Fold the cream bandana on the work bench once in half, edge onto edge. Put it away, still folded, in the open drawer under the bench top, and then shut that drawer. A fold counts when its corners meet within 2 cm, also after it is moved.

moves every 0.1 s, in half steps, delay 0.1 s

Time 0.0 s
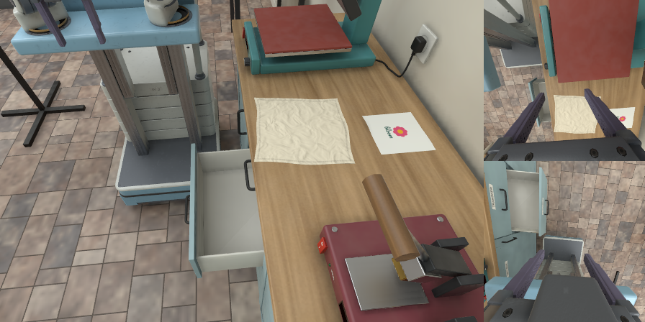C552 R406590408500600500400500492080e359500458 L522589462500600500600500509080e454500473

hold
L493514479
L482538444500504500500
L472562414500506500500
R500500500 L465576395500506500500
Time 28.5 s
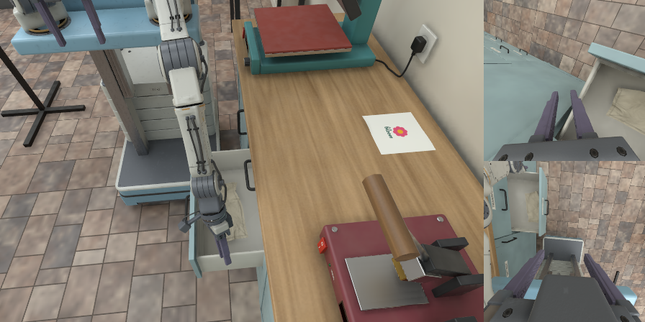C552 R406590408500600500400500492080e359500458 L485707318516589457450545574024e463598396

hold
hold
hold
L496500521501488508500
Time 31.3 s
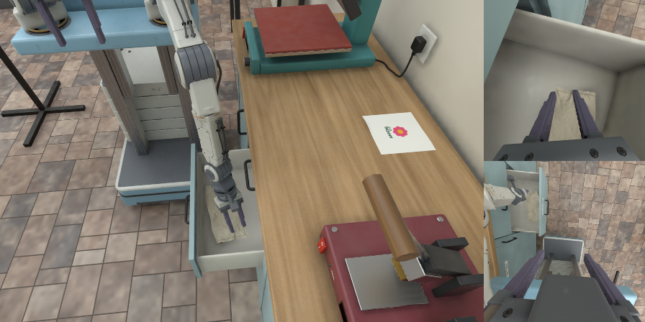C552 R406590408500600500400500492080e359500458 L494732356522592469416502446033e471604400

hold
L508510503
hold
L501502502500498500500
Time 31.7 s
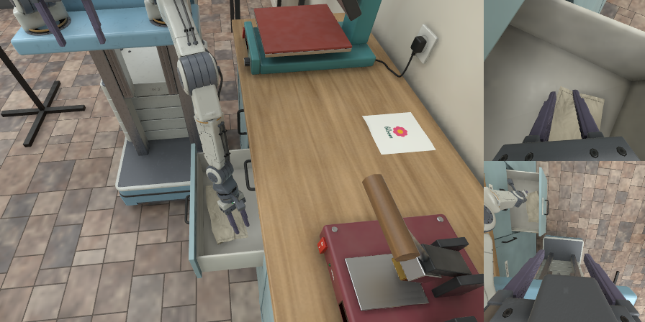C552 R406590408500600500400500492080e359500458 L497735357525591468421500439033e472608401

hold
hold
hold
L500530500
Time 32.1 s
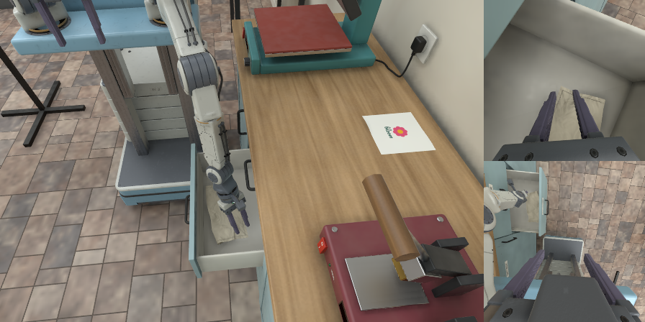C552 R406590408500600500400500492080e359500458 L497735357525591468421500438033e472608401

L500558500
L500570500
L500562500
L499538498
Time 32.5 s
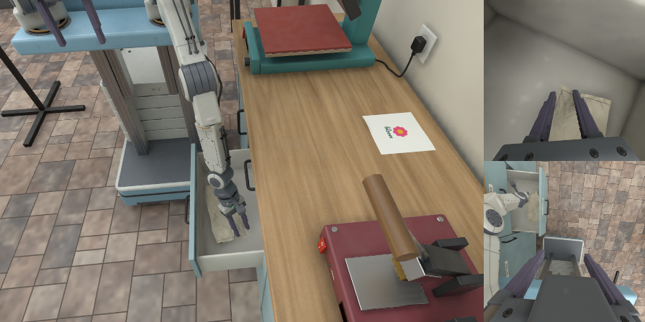C552 R406590408500600500400500492080e359500458 L497744357525591468422500438033e470618405

hold
hold
L497510503
hold
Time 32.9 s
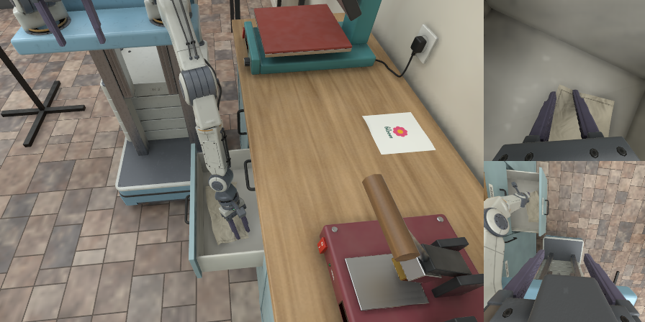C552 R406590408500600500400500492080e359500458 L497745357525591468421500438033e470621406

hold
hold
hold
L497510508500500500490
hold
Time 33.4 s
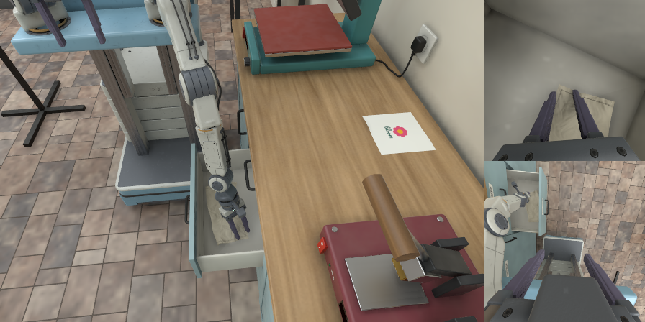C552 R406590408500600500400500492080e359500458 L497745356525591468421500438024e470621406

L500510509502500499497
L500510509503500501500
L498508510503500501490
hold
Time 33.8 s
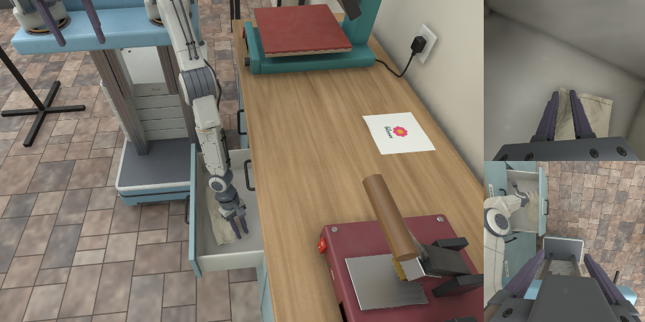C552 R406590408500600500400500492080e359500458 L497745356526591467421500438013e470621406

L498508510503500501497
hold
L497508508503500501495
L497508508500500500495
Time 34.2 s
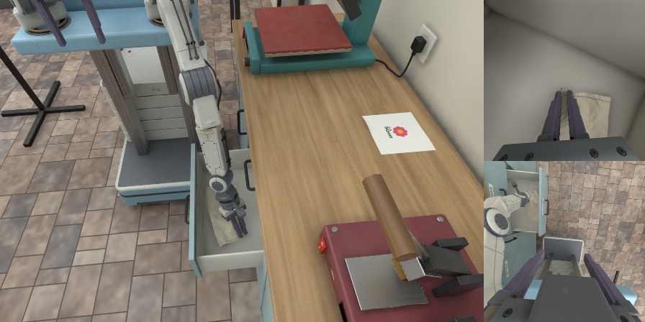C552 R406590408500600500400500492080e359500458 L497745356526591468421500438003e470621406

hold
hold
hold
hold
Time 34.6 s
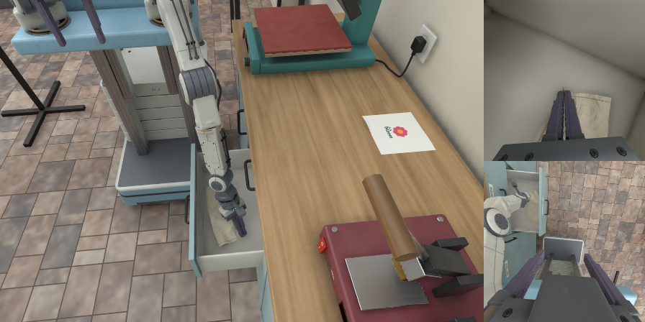C552 R406590408500600500400500492080e359500458 L497745356526591467422500438003e470621406

hold
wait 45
L490486511505502502500
L484466513508504503500
L477444517511506504500
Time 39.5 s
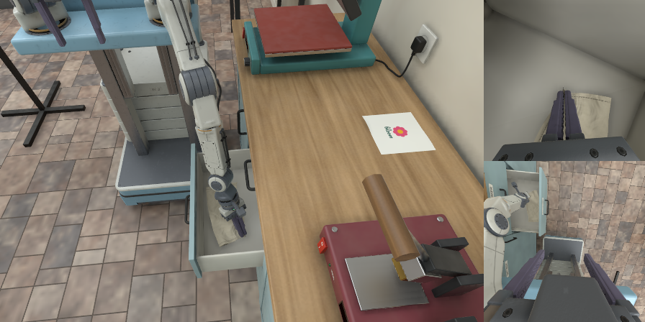C552 R406590408500600500400500492080e359500458 L496745357525591468421500438002e470618405

L474432516511508504500
L466434521511508504500
L460438524511506504500
L454444529508506503500
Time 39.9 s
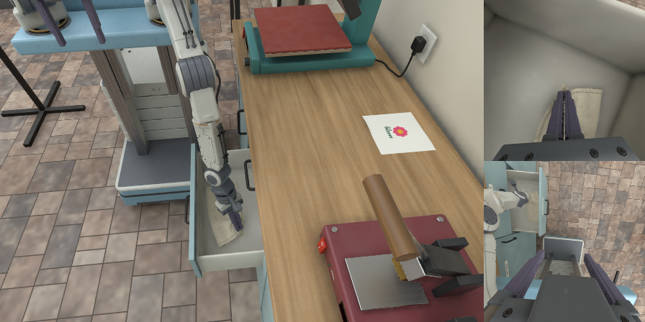C552 R406590408500600500400500492080e359500458 L492735360523593472419502441002e470605399

L454450529508506503500
L464464522
hold
L490492507
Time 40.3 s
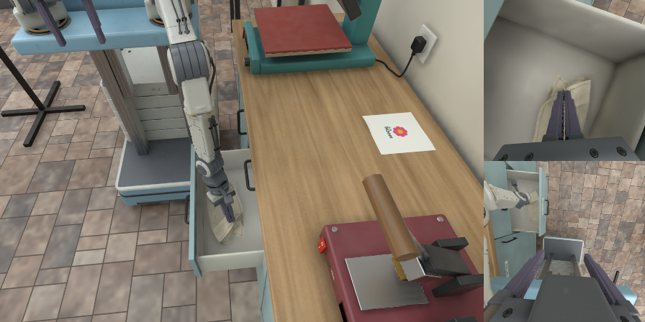C552 R406590408500600500400500492080e359500458 L486728363521594475417503444002e467596397

hold
hold
hold
L500500500
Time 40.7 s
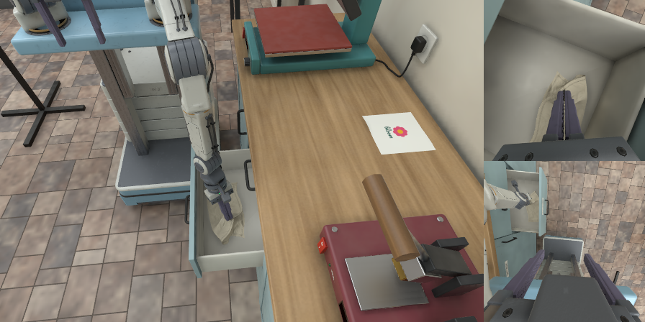C552 R406590408500600500400500492080e359500458 L485728364520595475417503444002e467596396

hold
L504502498
L512516488497498499500
L524532474495496498500
L533546466492494497500
L536552463490492498500
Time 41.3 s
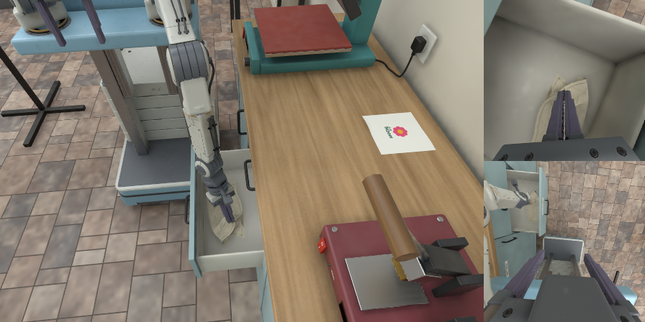C552 R406590408500600500400500492080e359500458 L488731361521594474418503443002e468601398

L533556466489492496500
L529556470489492496500
L521554478489494496500
L514546483
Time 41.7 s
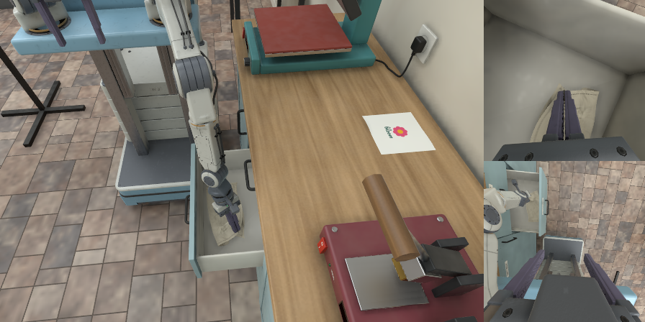C552 R406590408500600500400500492080e359500458 L492740356524592470421501439002e468613402

L507532491
L504518494497498499500
hold
L500504500
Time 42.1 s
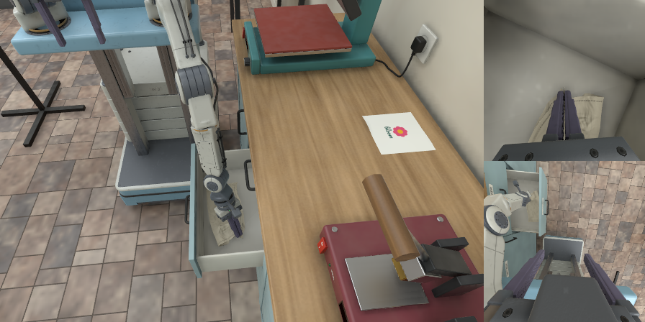C552 R406590408500600500400500492080e359500458 L493744355525591468421500438002e468618404

hold
hold
L500498500500500500516
L500496500500500500529
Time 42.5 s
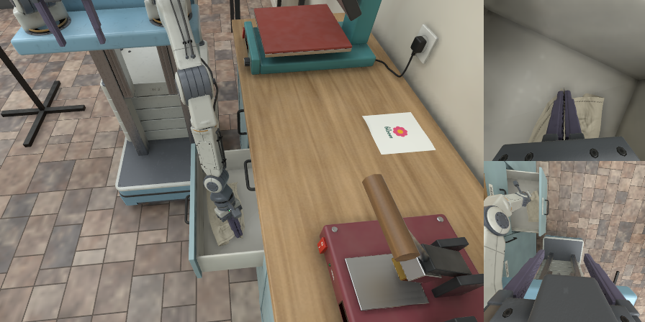C552 R406590408500600500400500492080e359500458 L493744355525591468421500438014e467619404

L498488501
L494478502503502501504
L491460504
L487444506505504502505
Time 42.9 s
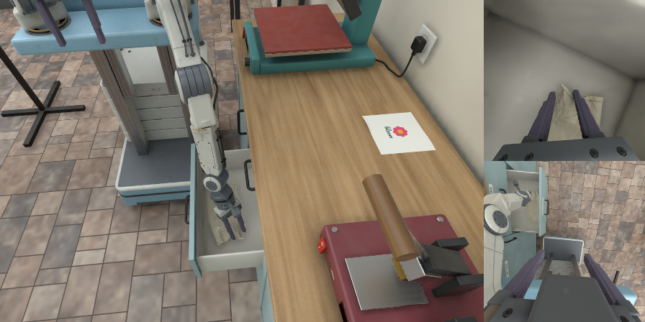C552 R406590408500600500400500492080e359500458 L493741356525592469421500439035e468615403

L483434507508506503500
L482432508508506503500
L486448508
hold
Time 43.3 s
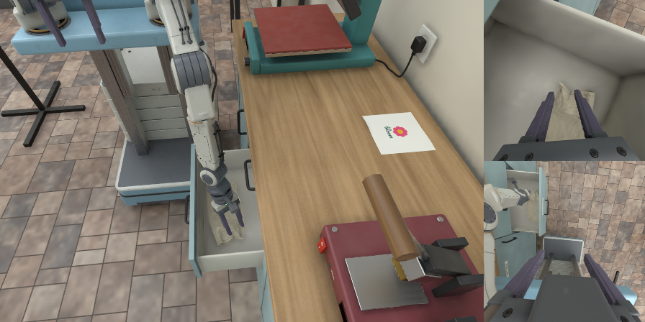C552 R406590408500600500400500492080e359500458 L490732356523593471419501441040e468603398

hold
hold
hold
hold
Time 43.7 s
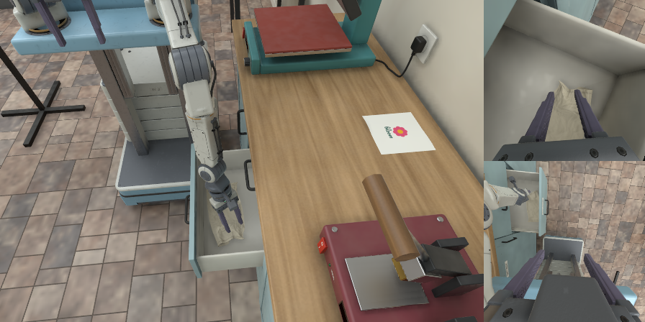C552 R406590408500600500400500492080e359500458 L490730357523593472419502441040e468601398

L491482500504512500497
L481466497510526502495
L472452497512538503500
L469448498512542503500
L467448499512544503500
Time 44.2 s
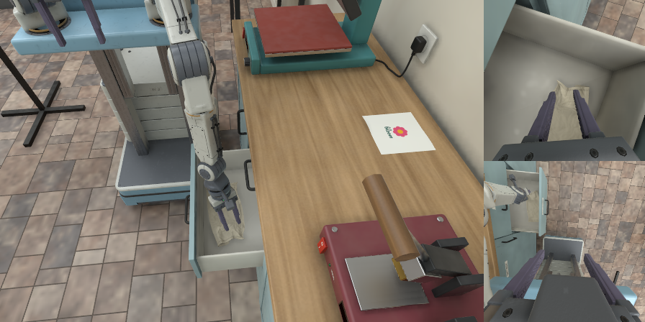C552 R406590408500600500400500492080e359500458 L487725356518595473412503452035e468594397

L467448499512544502495
L466450497512546502500
L466454497512546502500
L465456495509546500500
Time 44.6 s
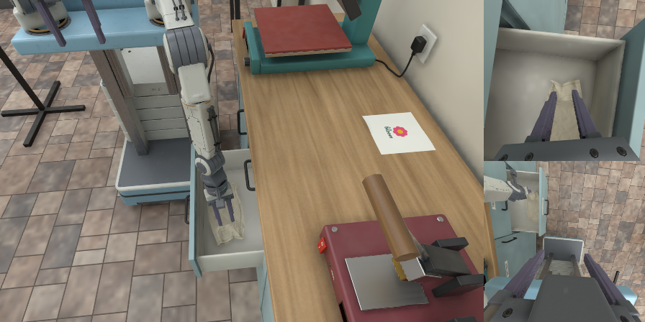C552 R406590408500600500400500492080e359500458 L483717356511596475404505474030e468586395

L466458497509546500495
L465458495509546500500
L465460495509548500500
L463464496509548500500
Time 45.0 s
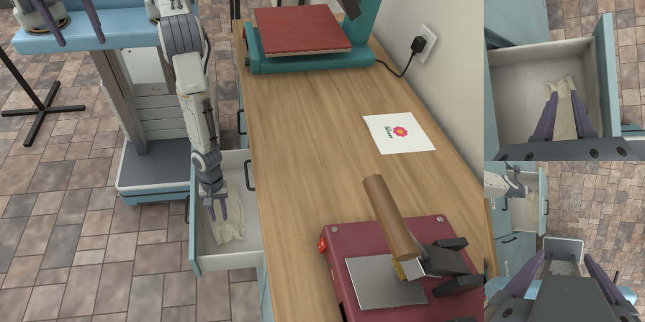C552 R406590408500600500400500492080e359500458 L477711355505597478400505498025e466580395

L463466496508548499495
L463468496508548499500
L465470495506546499500
L473480499504534500500
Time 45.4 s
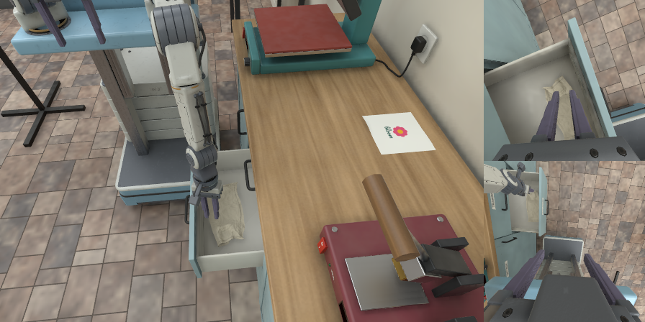C552 R406590408500600500400500492080e359500458 L472706355501598481403505523020e464575395

L484488498
L494496501502510499500
hold
hold
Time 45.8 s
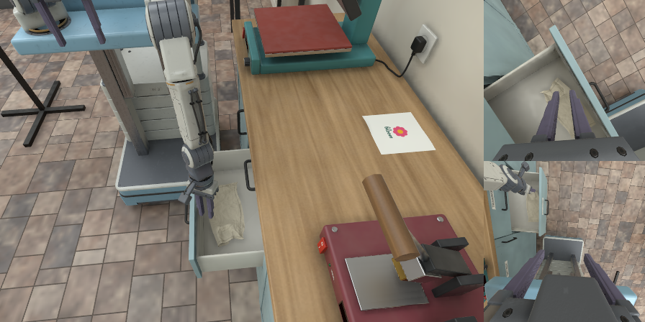C552 R406590408500600500400500492080e359500458 L469704355499599483406505535020e463574394

hold
hold
L505518502498486501497
L512534503496472502496
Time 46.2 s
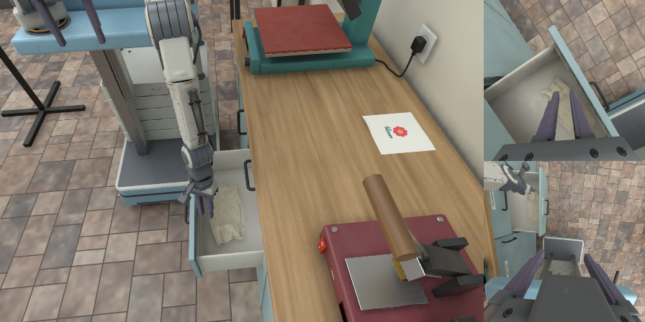C552 R406590408500600500400500492080e359500458 L469704355499599483407505535020e463574394

L520550506494460502500
L525556507494454501500
L527558508494452501500
L529556507494452501495
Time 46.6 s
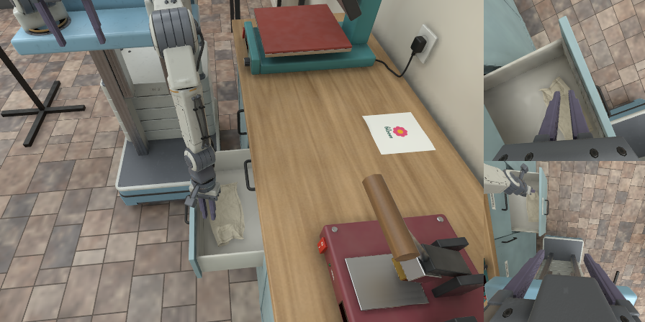C552 R406590408500600500400500492080e359500458 L472711355501598481401505516016e464581394

L532554508491452500500
L534554509491452500500
L536554508491452500500
L538552507490452498497
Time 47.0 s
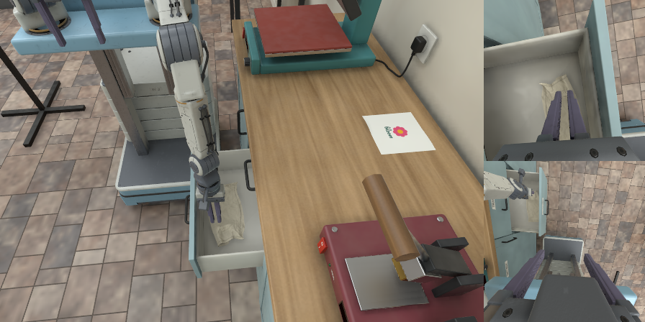C552 R406590408500600500400500492080e359500458 L477719357507597478401505491011e466589395

L541550509490452498500
L542548510488452497500
L544548511488452497500
L546546511488452497500
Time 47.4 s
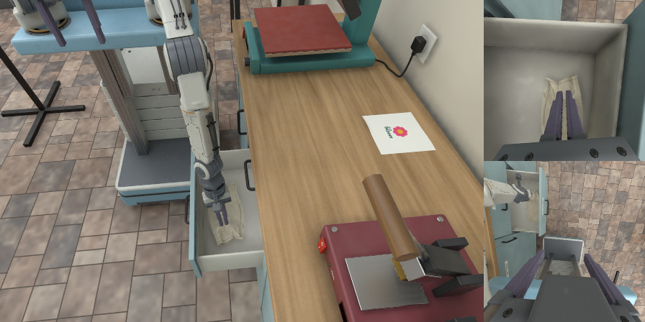C552 R406590408500600500400500492080e359500458 L483727358514596475406505466006e467597397

L550546509486452497500
L552544510485452496494
L554544509484452494500
L552544510484454494500
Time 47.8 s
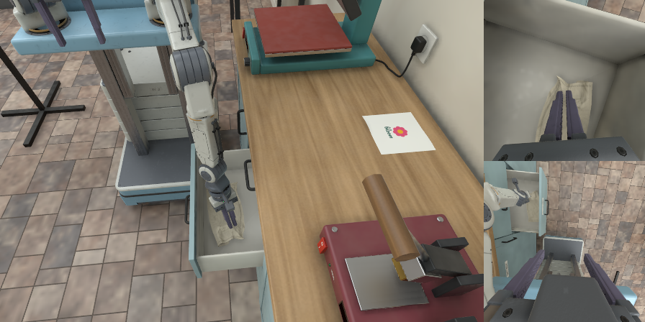C552 R406590408500600500400500492080e359500458 L490734360522594473418503443000e469606399

L538548507488466497500
L524552505
L510548502
L503540501
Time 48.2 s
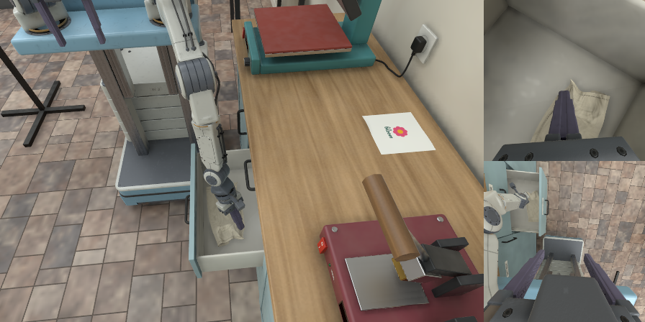C552 R406590408500600500400500492080e359500458 L496742361528592472429500430000e469615403

L500526500
hold
hold
hold
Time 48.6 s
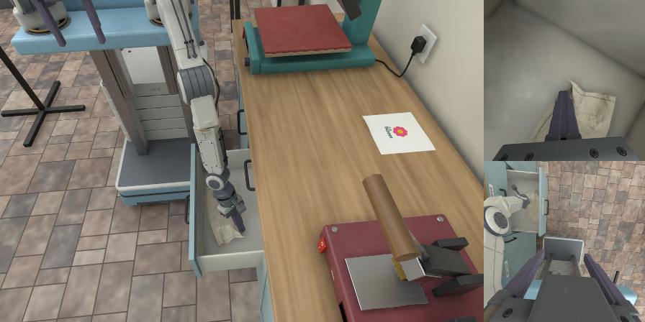C552 R406590408500600500400500492080e359500458 L496745360529591471429500429000e469619405

L498506501500500500500
hold
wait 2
L504506505
L511506506
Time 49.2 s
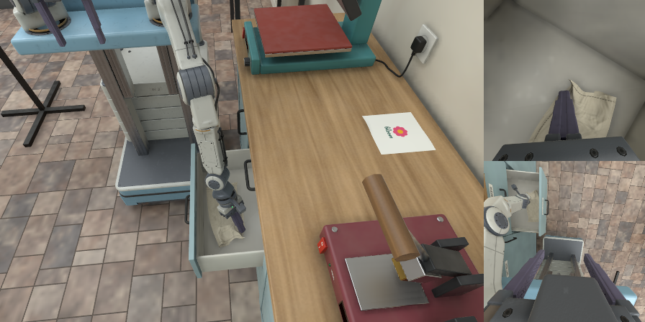C552 R406590408500600500400500492080e359500458 L496745360529591471430500429000e469619405

L516506506
L518506507
L519506509
L519504509
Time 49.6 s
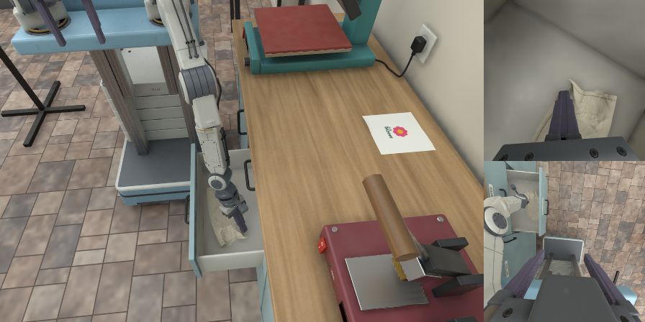C552 R406590408500600500400500492080e359500458 L499745360529591471429500429000e470619406

L513492510
L505476507
L492456497
L482440488
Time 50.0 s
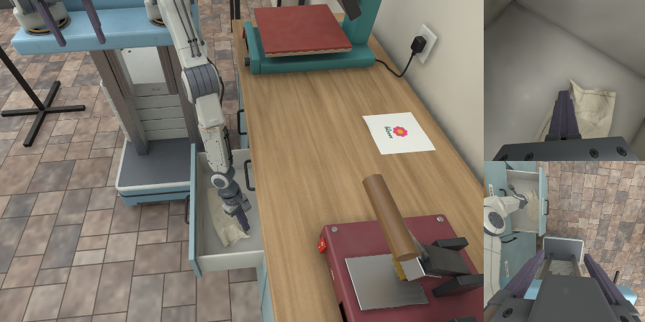C552 R406590408500600500400500492080e359500458 L500743361529591471429500429000e472616405

L480450489
hold
hold
hold
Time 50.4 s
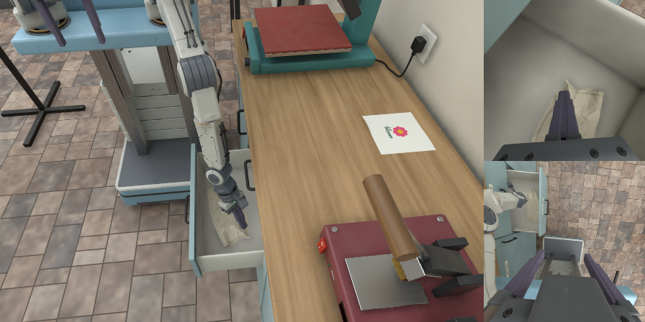C552 R406590408500600500400500492080e359500458 L498737360529591471429500429000e471609401

hold
hold
L495500493500502500520
L488502488500504500539
L483502481501508502500
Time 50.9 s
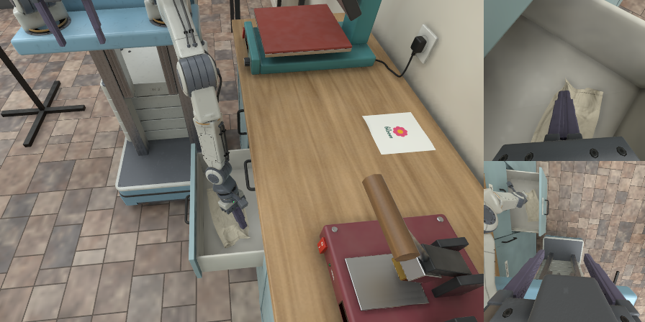C552 R406590408500600500400500492080e359500458 L498737360529591471429500429028e471609401

L480504480503508501523
L480506480503510501500
L481512482503508501500
L486528487501506502500
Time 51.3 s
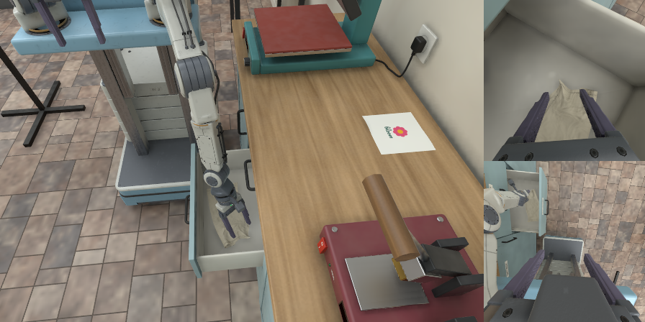C552 R406590408500600500400500492080e359500458 L495737357527592471426500433062e469611401

L489544490
L493550494
L497544497
L499530498
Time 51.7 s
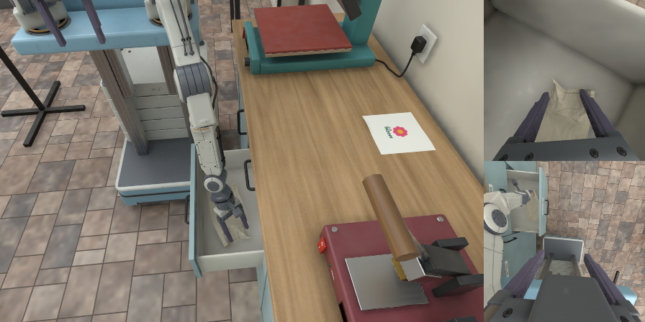C552 R406590408500600500400500492080e359500458 L493743355526592471425500434062e467619404

hold
hold
hold
hold
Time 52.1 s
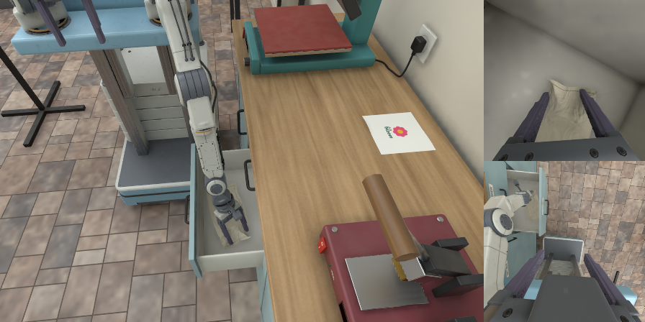C552 R406590408500600500400500492080e359500458 L493745355526592470425500434062e466621405

hold
L496506502502500499507
L494506501502500499513
L491506500
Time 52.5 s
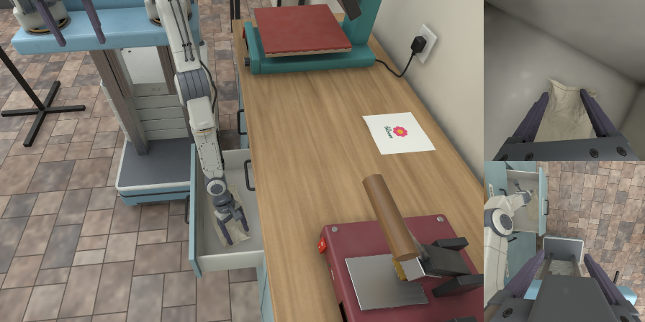C552 R406590408500600500400500492080e359500458 L493745354526592470425500434074e466622405

L491506500500500500506
L491506500
L491506500
hold
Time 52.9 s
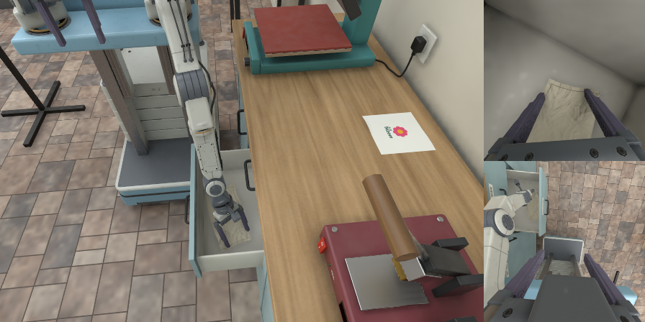C552 R406590408500600500400500492080e359500458 L492745353526592470425500434080e465622405

L494504502
L497490503
L498470505
L503440507
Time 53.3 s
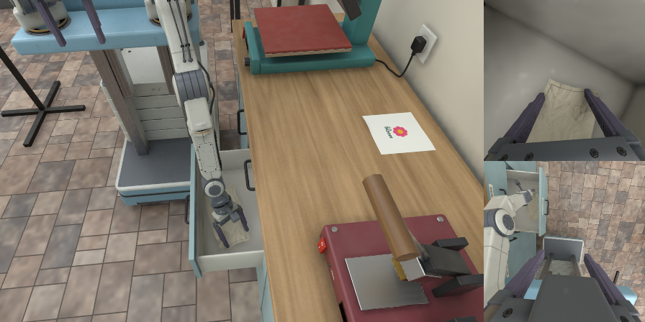C552 R406590408500600500400500492080e359500458 L492744354526592470425500434080e465620404

L508416508
L506428508
L503454507501500502500
hold
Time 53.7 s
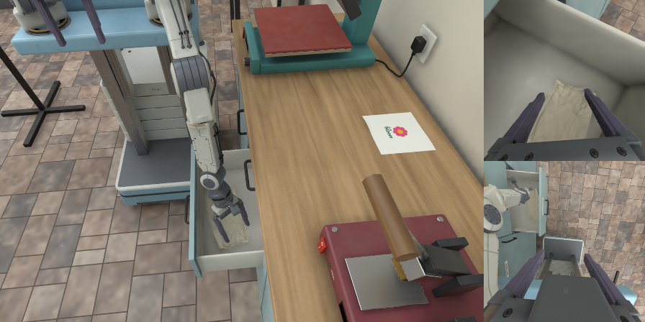C552 R406590408500600500400500492080e359500458 L492734354526592470425500434080e467607399

hold
hold
hold
L491482500504512500490
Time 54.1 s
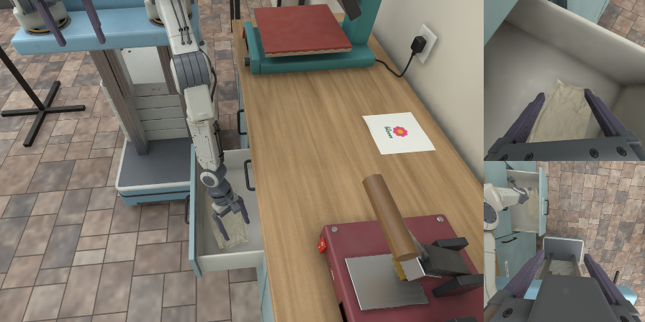C552 R406590408500600500400500492080e359500458 L493733355526592471425500434080e468606399

L480464500510526502480
L471450499512538503500
L465446500514542503490
L463446501514544503500
